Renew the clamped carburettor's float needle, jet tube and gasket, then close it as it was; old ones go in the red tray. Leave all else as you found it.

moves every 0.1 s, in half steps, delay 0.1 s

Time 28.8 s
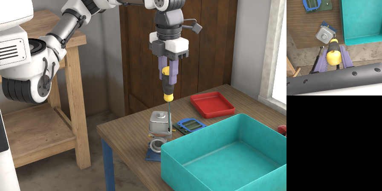C528 R517622502500600499569500427031e456579567

R505500497502394499500e507500496
R508500498502394499500e500488494
R508498498502400499500e503494495
R504488501502436499500e506502498
R500478500502486499500
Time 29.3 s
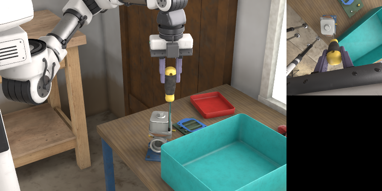C528 R519622502500600499599501513031e457579566

R496484501500546500500
R494494502498594501500e512528507
R494500502498614501500
R494500502498618501500e512530507
R495500503498618501500e508524506
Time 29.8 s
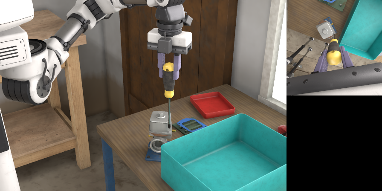C528 R517619502499600499587500450031e460585567

R496500507498618501500e497508505
R498502509498618499500e493500504
R500500506498618499500e499504502
R502500506499618498500e499504502
R504500507500618500500e501504502
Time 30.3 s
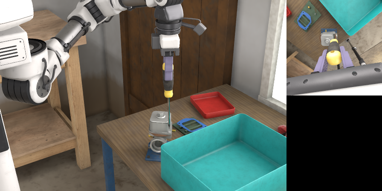C528 R517619504499600499494499400031e460588569

R504500507498620501500e500502500
R505500505498620501500e496492499
R505500503498618499500e498494499
R506500500498612499500e502500499
R506500500500580500500
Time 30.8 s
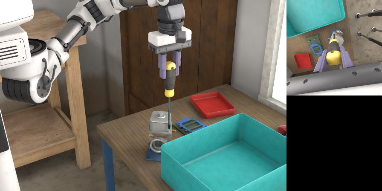C528 R518619505499600499408499461031e460587569

R504500501500544500500e501496498
R500500500500520500500
hold
hold
hold
